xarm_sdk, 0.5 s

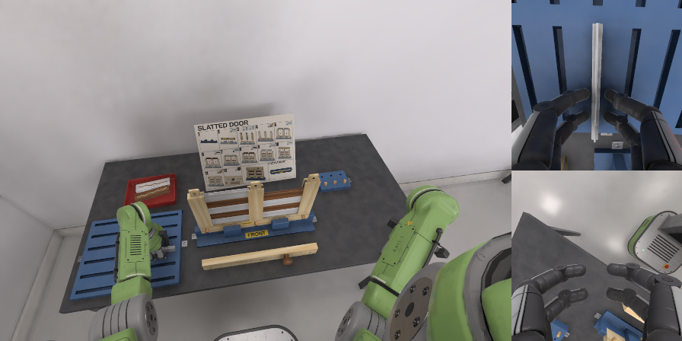R 300 -462 919, -5 -11 -99, -58 82 -6, 25, tips 18 -20 131, 18 20 131, -18 20 130, -18 -20 131. L 478 286 757, 0 0 -100, 100 0 0, 20, tips 18 18 146, 18 -18 146, -18 -18 147, -18 18 147. Base. Head -9 52. Camera 107 -12 1633, 61 -9 -78, -15 -99 0
right.set_servo_cartesian([300.1, -462.4, 918.5, -176.7, -6.0, -145.2])
right.set_gripper_position(166)
right.move_thumb(18.4, -20.3, 130.7)
right.move_index(18.4, 20.4, 130.6)
right.move_middle(-18.4, 20.0, 130.5)
right.move_ring(-18.4, -20.1, 130.5)
left.set_servo_cartesian([477.8, 286.4, 756.5, 179.9, 0.1, 90.1])
left.set_gripper_position(133)
left.move_thumb(18.5, 17.8, 146.3)
left.move_index(18.4, -17.9, 146.4)
left.move_middle(-18.4, -17.9, 146.8)
left.move_ring(-18.4, 18.0, 146.5)
base.move(0.0, 0.0, 0.0)
head.move(-8.6, 51.6)

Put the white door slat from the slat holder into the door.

right.set_servo_cartesian([300.0, -462.4, 918.5, -176.7, -6.0, -145.2])
right.move_thumb(18.4, -20.5, 130.2)
right.move_index(18.4, 20.3, 130.6)
right.move_middle(-18.4, 19.3, 130.5)
right.move_ring(-18.4, -20.3, 130.6)
left.set_servo_cartesian([475.5, 286.6, 756.9, 179.9, 0.1, 90.1])
left.set_gripper_position(78)
left.move_thumb(18.4, 13.8, 146.3)
left.move_index(18.4, -13.9, 146.4)
left.move_middle(-18.4, -12.9, 146.8)
left.move_ring(-18.4, 13.0, 146.5)
base.move(-0.1, -0.1, 0.0)
